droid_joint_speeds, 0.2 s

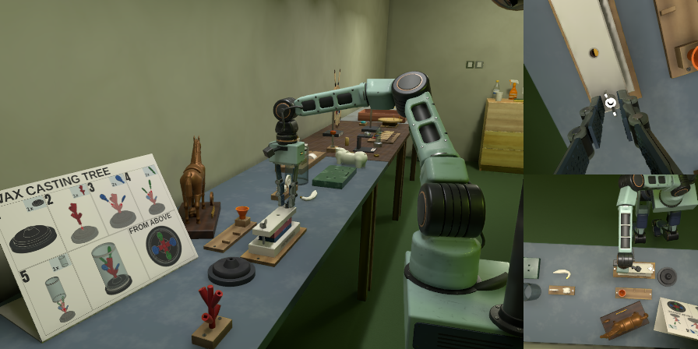R joints 82 55 72 86 128 -78 -84, 449 -352 114, 0 0 -100, 98 -20 0, 22. Torso joints 274. Base. Camera 152 875 554, 28 -92 -27, -96 -29 -1

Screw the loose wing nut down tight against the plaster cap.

[-0.01, 0.00, -0.01, -0.01, 0.00, 0.00, 0.00, 1.00, 0.000, 0.000, 0.000, 0.00]
